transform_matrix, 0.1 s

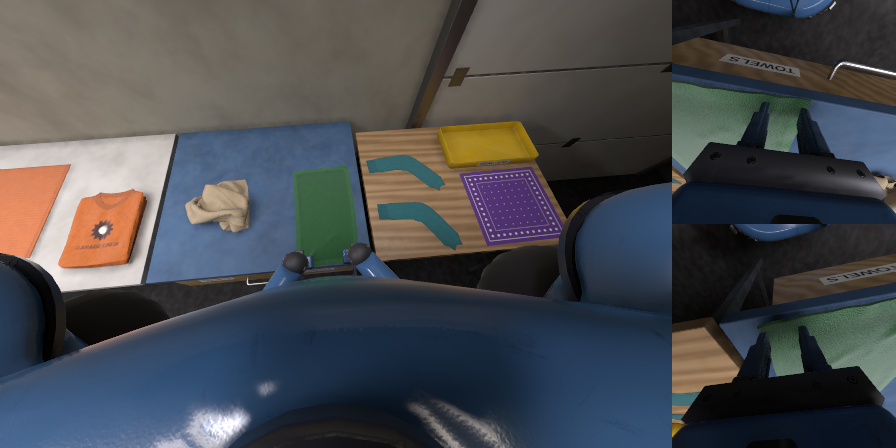R 319 -101 824, 24 0 -97, 0 100 0, 40. L 312 106 824, 24 0 -97, 0 100 0, 40. Base. Head -6 67. Camera 87 -6 1739, 38 -4 -92, -11 -99 0
right matrix: -0.971 0.005 0.237 0.319 0.005 1.000 0.000 -0.101 -0.237 0.002 -0.971 0.824; gripper: 0.040
left matrix: -0.971 0.001 0.240 0.312 0.002 1.000 0.001 0.106 -0.240 0.002 -0.971 0.824; gripper: 0.040
base: 0.000 0.000 0.000
head: -0.106 1.174

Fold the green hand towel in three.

right matrix: -0.972 0.005 0.237 0.319 0.005 1.000 0.000 -0.101 -0.237 0.002 -0.972 0.823
left matrix: -0.971 0.001 0.240 0.312 0.002 1.000 0.001 0.106 -0.240 0.002 -0.971 0.823
